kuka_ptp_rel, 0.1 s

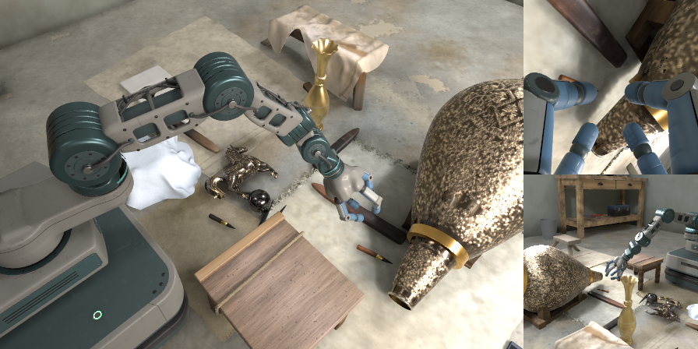R joints 10 10 72 72 21 3 55, 738 -338 167, 36 -51 -78, 4 -83 55, 47, tips 0 -33 157, 33 0 157, 0 33 157, -33 0 157. Torso joints 21. Camera 143 -580 1008, 43 47 -77, 74 -68 0

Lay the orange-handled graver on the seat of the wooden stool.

PTP_REL {A1 -0.54, A2 0.40, A3 2.59, A4 -1.94, A5 0.64, A6 -1.49, A7 4.51}
GRIP(47.5)
